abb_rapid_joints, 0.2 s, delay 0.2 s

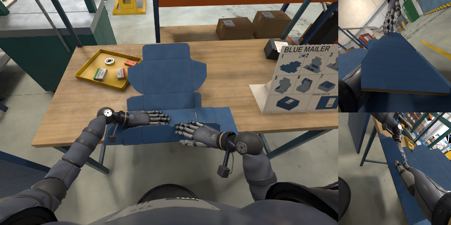R joints -23 13 -3 138 37 -77 -34, 321 -136 849, 8 9 -99, 65 75 12, 29, tips 56 104 75, 26 143 97, 4 154 102, -15 147 95, -40 124 83. L joints 17 23 -30 82 87 -66 -80, 452 52 768, 1 -40 -92, -2 92 -40, 31, tips 55 -104 75, 27 -144 95, 3 -155 100, -19 -146 96, -40 -123 84. Torso joints 730. Base. Head -5 57. Camera 118 -6 1428, 54 -5 -84, -9 -100 0
T_ROB_R: MoveAbsJ [-22.8,13.5,-2.6,137.5,37.4,-77.0,-34.3], vmax, fine, tool0;
T_ROB_R: g_MoveTo 29.5;
T_ROB_R: Set_thumb [55.8,103.8,74.6];
T_ROB_R: Set_index [26.4,143.0,97.0];
T_ROB_R: Set_middle [4.3,153.7,101.6];
T_ROB_R: Set_ring [-15.0,147.0,95.2];
T_ROB_R: Set_little [-40.4,123.7,83.2];
T_ROB_L: MoveAbsJ [17.2,22.6,-30.4,81.5,87.2,-66.5,-80.4], vmax, fine, tool0;
T_ROB_L: g_MoveTo 31.0;
T_ROB_L: Set_thumb [55.3,-103.5,75.4];
T_ROB_L: Set_index [27.0,-144.3,94.8];
T_ROB_L: Set_middle [3.1,-154.7,100.0];
T_ROB_L: Set_ring [-18.7,-145.9,96.3];
T_ROB_L: Set_little [-40.0,-122.8,84.4];
Set_torso [729.9];
Set_base [0.0,0.0,0.0];
Set_head [-5.0,57.1];

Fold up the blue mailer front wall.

T_ROB_R: MoveAbsJ [-30.7,20.8,12.5,134.8,68.6,-68.5,-52.9], vmax, fine, tool0;
T_ROB_R: g_MoveTo 29.7;
T_ROB_R: Set_thumb [55.6,103.5,74.3];
T_ROB_R: Set_middle [4.2,153.6,101.6];
T_ROB_R: Set_ring [-18.3,145.3,96.7];
T_ROB_R: Set_little [-40.2,122.9,84.7];
T_ROB_L: MoveAbsJ [17.5,22.8,-31.5,81.2,85.0,-66.4,-79.3], vmax, fine, tool0;
T_ROB_L: g_MoveTo 15.8;
T_ROB_L: Set_thumb [56.0,-103.6,75.4];
T_ROB_L: Set_index [27.3,-141.0,99.5];
T_ROB_L: Set_middle [6.6,-144.0,111.1];
T_ROB_L: Set_ring [-16.5,-140.2,102.7];
T_ROB_L: Set_little [-40.0,-122.4,84.8];
